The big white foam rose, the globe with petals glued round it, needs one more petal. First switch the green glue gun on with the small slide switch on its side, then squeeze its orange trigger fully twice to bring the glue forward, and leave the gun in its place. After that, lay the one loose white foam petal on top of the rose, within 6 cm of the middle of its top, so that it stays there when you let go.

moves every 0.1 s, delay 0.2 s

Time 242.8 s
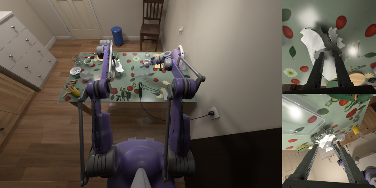C561 R502661411415551511461453421057e548594306 L431673425497599516402500480024e446605312

hold
L500500500500500500505
hold
hold
hold
hold
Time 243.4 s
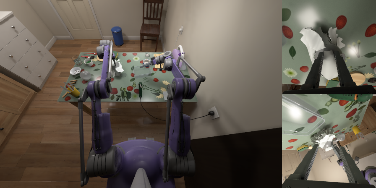C561 R502661411415551511461453421057e548594307 L431673425497599516402500480029e446605312

hold
hold
hold
hold
hold
hold
hold
hold
hold
hold
hold
hold
hold
hold
hold
hold
hold
hold
hold
hold
hold
hold
hold
hold
hold
hold
hold
hold
hold
hold
hold
hold
hold
hold
hold
hold
hold
hold
hold
hold
hold
hold
hold
hold
hold
L500500500500500500505
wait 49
L500500500500500500510
hold
hold
hold
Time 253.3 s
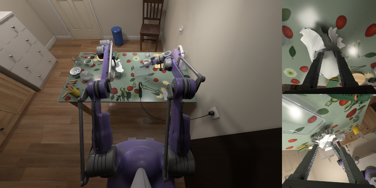C561 R502661411415551511461453421057e548594307 L431673425497599516402500480034e446605312

hold
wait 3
R507500498 L501498494
R514500495 L502497487
R521499492 L505494478
R525499491 L509492470500500500460
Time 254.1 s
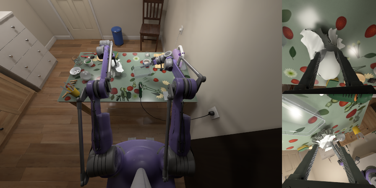C561 R504661410415551511461453421057e549594306 L431673423497599516402500480044e447603311

R527499491 L518494465499502503460
R526500491 L527497466498504507460
R527501491 L535501473497507511464
R526500491 L540506481496508513500
R522500493 L541511491496509514500
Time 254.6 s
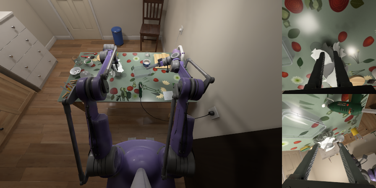C561 R519660405415551511461453421057e555590304 L443670406488598515401490486007e454580297

R517500495 L540515500496509514500
R512500497 L533521513496509514500
R508501498 L525526525496509515500
R503501499 L516529531497509515500
L508531531497508514500
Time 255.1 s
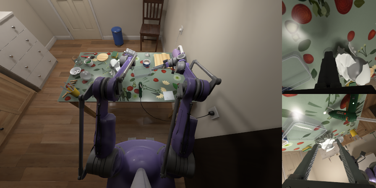C561 R527660402415551512461453421057e558589302 L461679407466593512406466502000e465585301

L499530526497507512500
L492526520498507510500
L489520513499506508500
L490514508499504506500
L495508504
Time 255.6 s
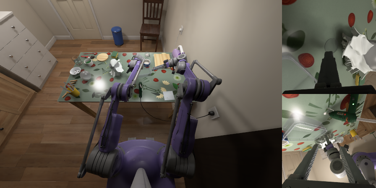C561 R528661402415551511461453421057e559589302 L462694421447584514418446517000e473614314

R501500500
hold
hold
L493508501
L487517502
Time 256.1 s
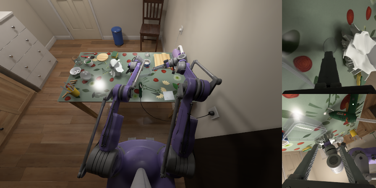C561 R528660402415551511461453421057e559589302 L460697422444582514420443520000e473620315

L487518503
R499500500 L490514503
L494509501
L497505501
L501502501499500498500
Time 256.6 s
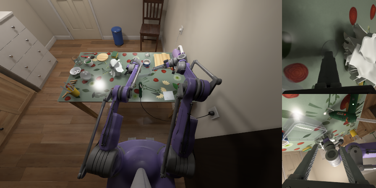C561 R528661402415551511461453421057e559589302 L455705423445582514420443520000e471624316

L505502501499501496500
L511502502498504492500
L516502504497508488500
L517502505496511487500
L517502505495513487500
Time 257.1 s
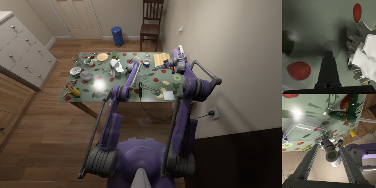C561 R528660402415551511461453421057e559589302 L458705424452587514417450525000e470624317

L516502506496514490500
L513502505497513493500
L509501503498509495500
L505501502499504497500
L502501501
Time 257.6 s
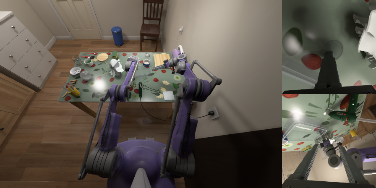C561 R528660402415551511461453421057e559589302 L466705427473595516418468547000e468622317

hold
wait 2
L498496500
L496490499
L497483494499499500500
L500478489499498500500
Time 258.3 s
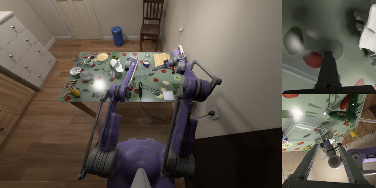C561 R528661402415551511461453421057e559589302 L466705427475595516418470549000e467621317

L501471482500497499500
L501465477500496498500
L500464472499495498500
L499467470499495499540
L499468469499496499540
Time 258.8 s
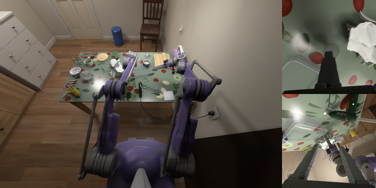C561 R528660402415551511461453421057e559589302 L466691419476596514416472545000e466604311

L499469469498496498540
L499472472498496498540
L499477477499497499540
L499484483500497500540
L500489489500498500531
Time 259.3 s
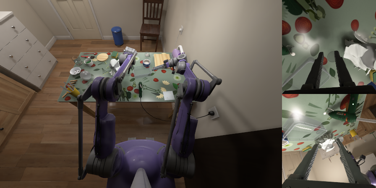C561 R528660402415551511461453421057e559589302 L465674403477597510411475539035e464582299

L500495495
hold
hold
hold
hold
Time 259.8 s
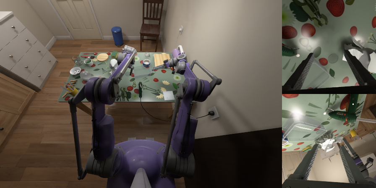C561 R528660402415551511461453421057e559589302 L465668397478597510410475536080e464577294

hold
hold
hold
hold
hold
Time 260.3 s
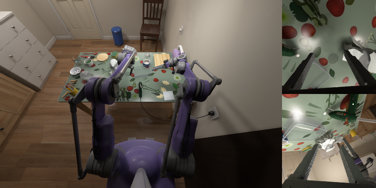C561 R528660402415551511461453421057e559589302 L465668398477597510410475536080e464577294

hold
hold
hold
hold
hold
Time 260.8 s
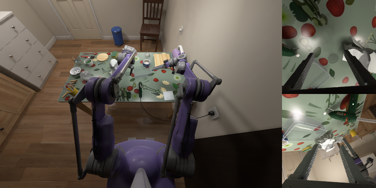C561 R528660402415551511461453421057e559589302 L465668398477597510410475536080e464577294

done
